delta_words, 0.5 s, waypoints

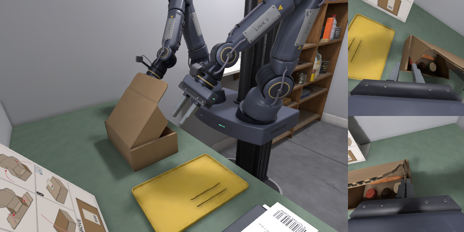R -177 293 766, -62 67 -41, -49 7 87, 2. L -1 277 567, -62 77 -15, -60 -34 72, 31. Base. Camera 1205, -3 43 90, 100 6 0

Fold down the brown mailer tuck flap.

R down 1 tipaway 0 close 2 L left 3 up 13 near 4 tipaway 21 cw 2 tipright 1 open 5 B500500500
